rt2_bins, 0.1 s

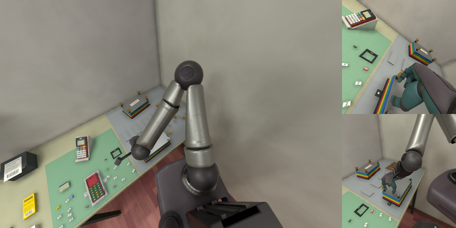R 313 254 960, 0 0 -100, 95 30 0, 23, tips 15 20 124, 15 72 125, 7 43 74, -10 40 66, -22 40 60. Base. Camera 13 132 1639, 58 -17 -80, -28 -96 0

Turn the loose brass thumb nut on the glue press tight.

0 136 131 128 128 128 128 196 128 128 128 128 128 128 128 128 128 128 128 128 128 128 128 128 128 128
